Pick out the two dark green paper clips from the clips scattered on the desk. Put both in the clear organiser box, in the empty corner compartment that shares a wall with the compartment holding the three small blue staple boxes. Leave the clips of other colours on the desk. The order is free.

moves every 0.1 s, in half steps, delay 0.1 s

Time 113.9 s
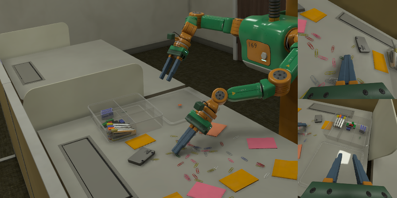C524 R502641613449574456436501576034e546597688 L507665511430561462431459560000e600623538

L510508515
L509508516
hold
hold
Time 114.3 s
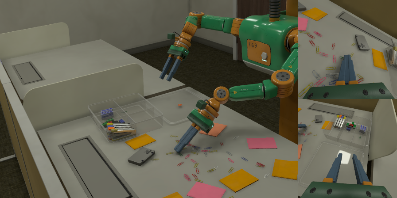C524 R503641612449574456436501576034e546597688 L508665513430560462431459560000e601624538

hold
L501508509
L498508511
L494508516
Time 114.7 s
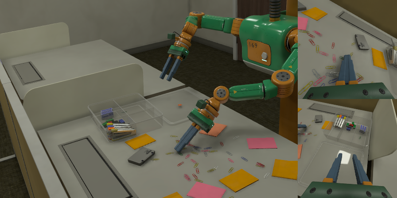C524 R503641612449574456436501576034e546597688 L508665514431561461431459560000e601624538

L491508519
L490508520
L487508526
L482508533
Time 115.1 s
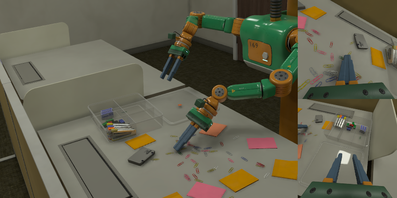C524 R503641612449574456436500576034e545597688 L507665516431561461430459559000e599624540

L482508533
L485508530
L486508532
L484506533502504499500
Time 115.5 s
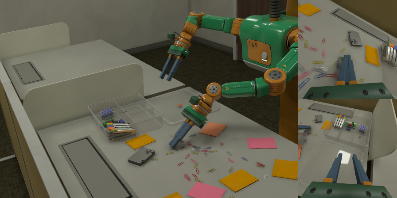C524 R503641613449574456436501576034e545597688 L503665522431561461431459559000e596624543

L482506540502508499500
L481508543503510498500
L482508547504512499500
L482506550504514499500
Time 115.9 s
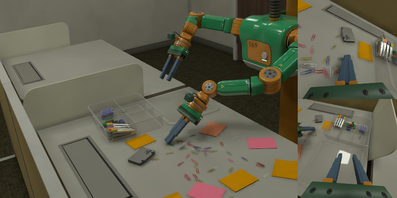C524 R503641613449574456436501576034e545597688 L500665530430562465433460563000e593624546

L482508554503514498500
L486508559503514498500
L495508558503514498500
L507508554503514498500
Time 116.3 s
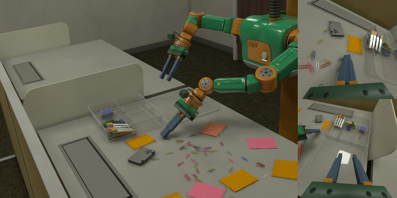C524 R502641613449574456436501577034e545597688 L496665541427563473440460569000e590624550

L518508553503516498500
L532508548505516497500
L542508541507514495500
L542508531505512497500
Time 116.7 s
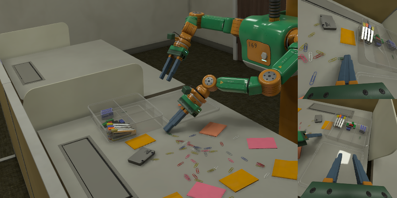C524 R502641613449574456436501576034e546597688 L500665551425563480447459574000e593626547

L538508522504510495500
L529508514504506495500
L521508509502504496500
L515508507
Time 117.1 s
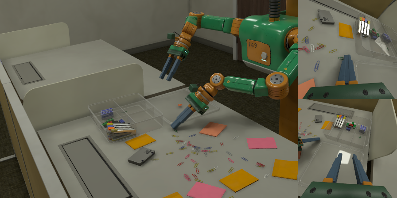C524 R502641613449574456436501576034e546597688 L506665555424563486451459577000e598627542

L510508503502502496500
L508508501
hold
hold
L512508504502502496500
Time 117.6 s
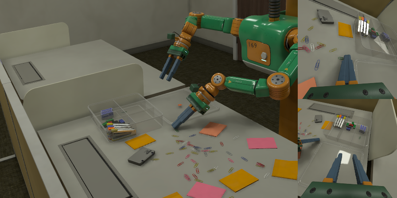C524 R502641613449574456436501576034e546597688 L507665555424563487452459577000e599627542

L515508504
L517508507502504496500
L519508509502506496500
L520508508502508496500
